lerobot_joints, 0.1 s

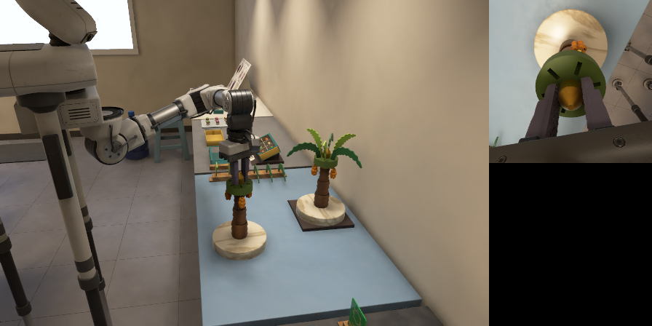R joints -16 104 74 110 71 99 -24, 567 -294 227, 0 -1 -100, -96 -27 0, 25. Torso joints 581. Base. Camera 204 -1087 674, 39 82 -41, 90 -43 0
{"j1.pos": -16.0, "j2.pos": 104.1, "j3.pos": 73.7, "j4.pos": 110.4, "j5.pos": 71.1, "j6.pos": 99.1, "j7.pos": -23.9, "grip.pos": 23, "t1.pos": 580.7, "forward.pos": 0.0, "left.pos": 0.0, "turn_left.pos": 0.0}

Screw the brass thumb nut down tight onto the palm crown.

{"j1.pos": -16.2, "j2.pos": 103.9, "j3.pos": 73.7, "j4.pos": 110.6, "j5.pos": 71.2, "j6.pos": 99.4, "j7.pos": 3.7, "grip.pos": 0, "t1.pos": 580.8, "forward.pos": -0.1, "left.pos": 0.1, "turn_left.pos": 0.0}
